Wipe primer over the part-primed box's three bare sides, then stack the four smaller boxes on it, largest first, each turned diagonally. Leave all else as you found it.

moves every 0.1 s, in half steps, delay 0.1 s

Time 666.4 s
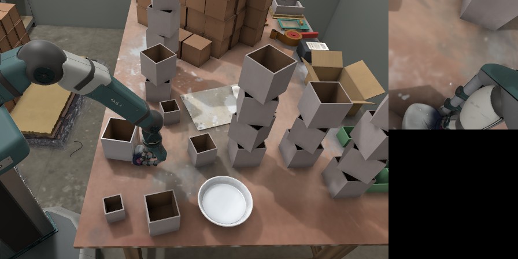C548 R466727413441580510579560487000t511535624i523545624m505549626e418602386

R507512539
R513500513
R513464495
R512426489
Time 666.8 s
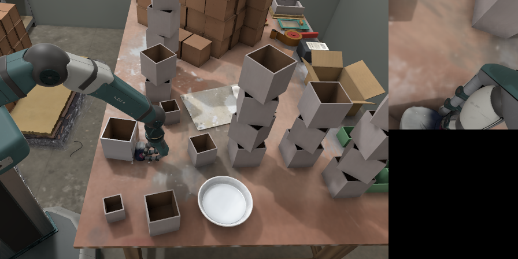C548 R468728420440580510579560487000t511535624i523545624m505549626e418607389

R509406487
R505404486500498500500
R502404489499496502500
R499404494499492502500
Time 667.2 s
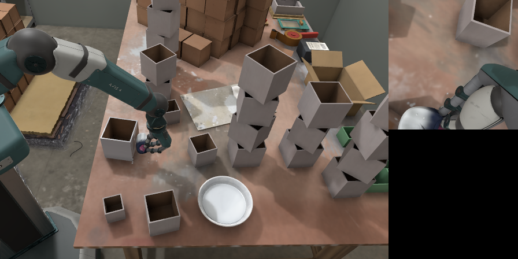C548 R470710417441580510579560487000t511535624i523545624m505549626e414594386

R494404498500490500500
R493410500500490500500
R494444498
hold
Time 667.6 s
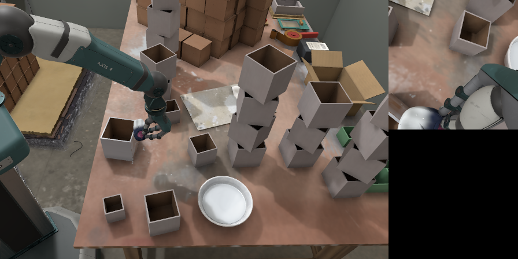C548 R469690416441580506580560492000t511535624i523545624m505549626e408582383

hold
hold
hold
hold
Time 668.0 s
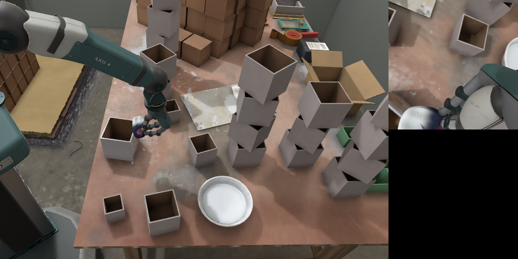C548 R469688416440580506580560493000t511535624i523545624m505549626e407581383

hold
hold
R495534489
R489570480500502500500
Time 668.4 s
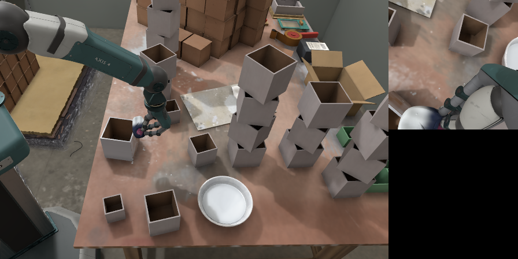C548 R469688416440580506580560493000t511535624i523545624m505549626e407581383

R485588475
R486588474500502500500
R484592474500502500500
R480596476500502500500
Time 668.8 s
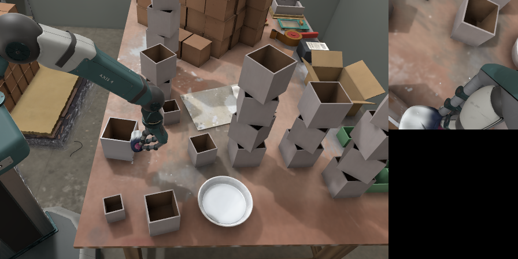C548 R466705411440580506579560492000t511535624i523545624m505549626e412587383

R482582488
R488564497
R493546500
R497534505
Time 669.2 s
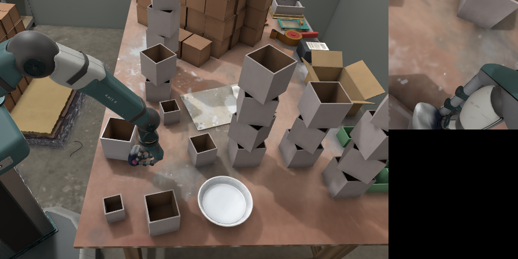C548 R463722408440580507579561491000t511535624i523545624m505549626e416597384

R500524532
R503518556
R508510544
R514498519
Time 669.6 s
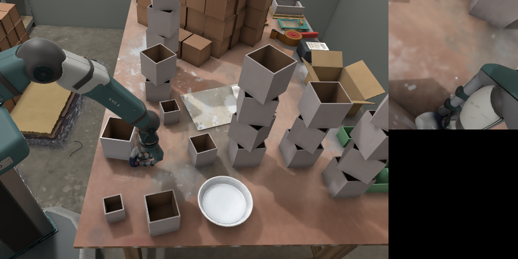C548 R463728414440580507579561491000t510536624i523545624m505549626e417603387

R514464497
R511428491
R505410489
R501408491
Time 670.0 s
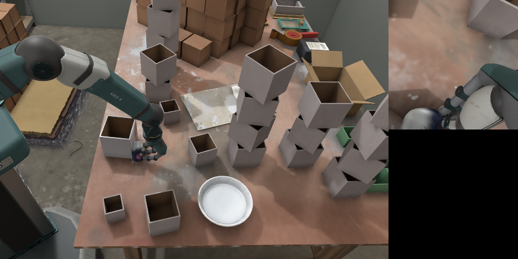C548 R466721416440580507579560491000t511535624i523545624m505549626e416599387

R493408493
R486414493
R482444495
R483480500
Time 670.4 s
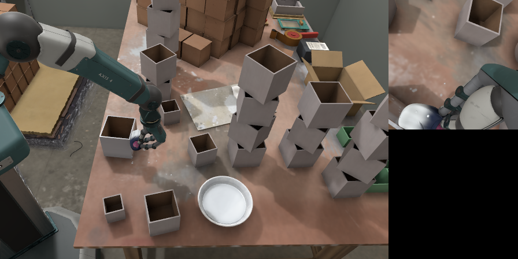C548 R464702414441580507580560491000t512535624i523545624m505549626e410585384

R490518510
R494546515
R497574512
R497594505
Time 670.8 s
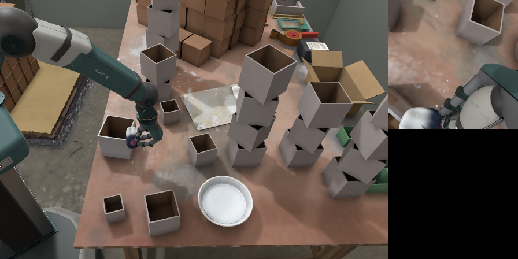C548 R462704416440580507579560491000t511535624i523545624m505549626e409585385

R497604501
R498598503
R502568533
R505536559
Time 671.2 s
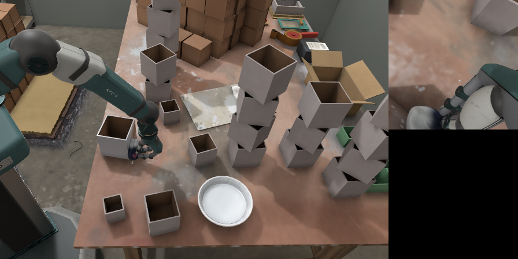C548 R461724417439579506579561491000t511535624i523545624m505549626e416599388

R509514550
R514498519
R516464501
R512428496
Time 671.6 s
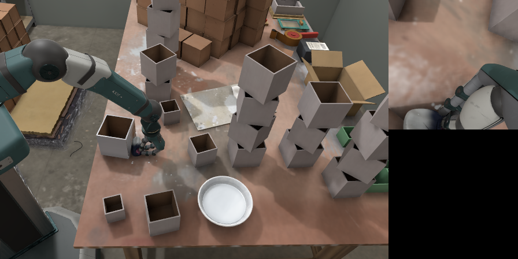C548 R464728426440580506579561491000t511535624i523545624m505549626e416606393

R505410496
R501406496
R495408497
R487414498
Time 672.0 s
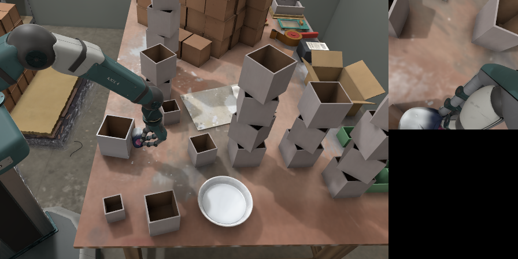C548 R465711425440580507580560491000t511535624i523545624m505549626e412594390

R483444500
R483480503
R490518510
R497546515
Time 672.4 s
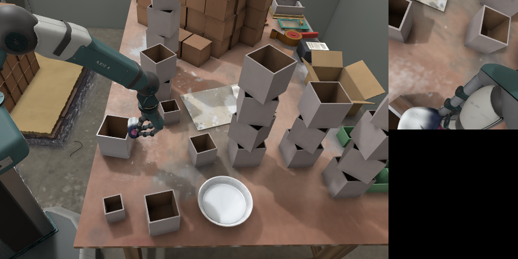C548 R462699425440580507579560491000t511535624i523545624m505549626e408585389

R498574511
R497594505
R497604501
R497600505
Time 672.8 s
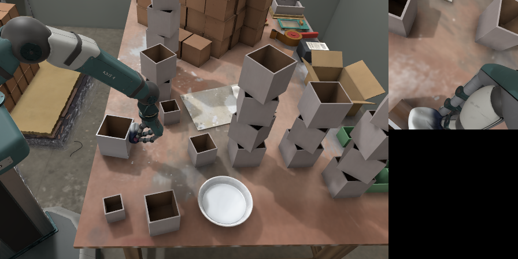C548 R462713427440580507579561491000t511536624i523545624m505549626e411595392

R500568529
R501536552
R508514542
R513498516
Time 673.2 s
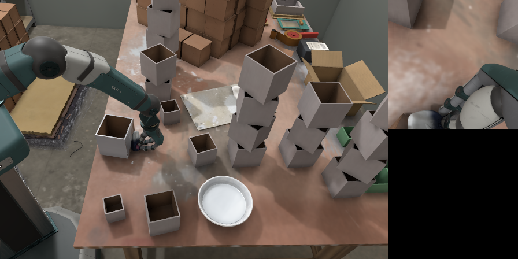C548 R462728433440579506579561491000t511536624i523545624m505549626e414608397

R513464495
R512428486
R507410483
R500408483
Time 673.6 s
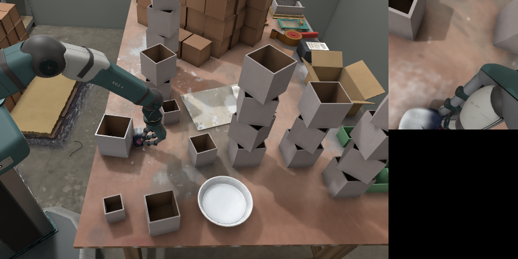C548 R464721434440580507579560491000t511535624i523545624m505549626e413604396

R491408484
R486414485
R482444490
R483480500
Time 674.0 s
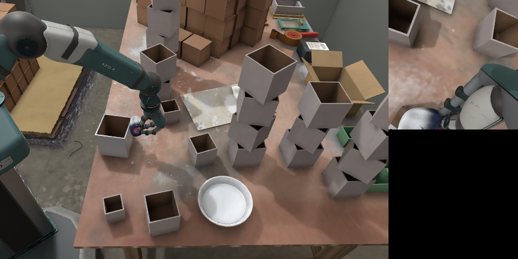C548 R463702430441580507580560491000t511535624i523545624m505549626e408589392

R489518512
R496540517
R498532511
hold
